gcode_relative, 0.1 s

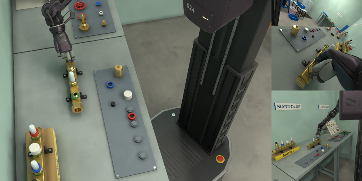R 397 -410 82, 0 0 -100, 26 96 0, 24, tips 13 21 104, 20 57 105, 5 58 105, -8 34 53, -18 33 48. Base. Camera 786 499 1123, -38 -46 -80, -77 63 0

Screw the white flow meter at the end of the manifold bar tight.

G91 G1 X-0.2 Y-0.3 Z0.2 A0.0 B-0.3 C-12.0 S9.0
M100 (thumb) 0.0 1.6 -0.2
M100 (middle) 0.5 -1.7 0.3
M100 (ring) -0.5 0.0 -1.4
